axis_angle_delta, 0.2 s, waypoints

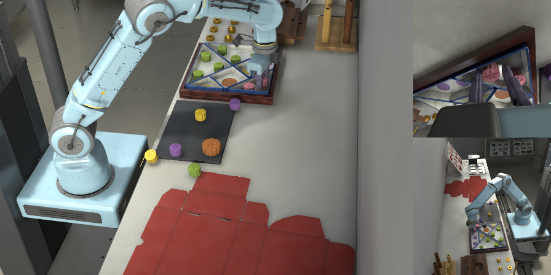R 538 265 38, 0 0 -100, -26 -97 0, 32. Camera 694 -1077 942, -19 75 -64, 98 20 -6

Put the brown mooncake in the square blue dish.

position: 0.0 0.1 1.1; rotation: 0.23 0.65 -0.73 0.1
